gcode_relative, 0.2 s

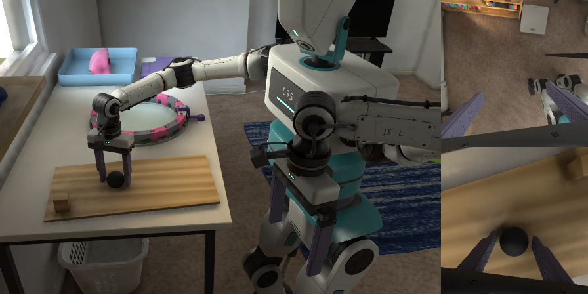R 561 -278 31, 0 0 -100, 82 -57 0, 72. L 319 353 276, 0 0 -100, 0 -100 0, 128. Base. Camera 663 817 821, -33 -78 -53, -93 36 3

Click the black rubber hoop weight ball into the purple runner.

T1 G91 G1 X-0.2 Y0.0 Z-0.5 A0.0 B0.0 C0.0 S31.9
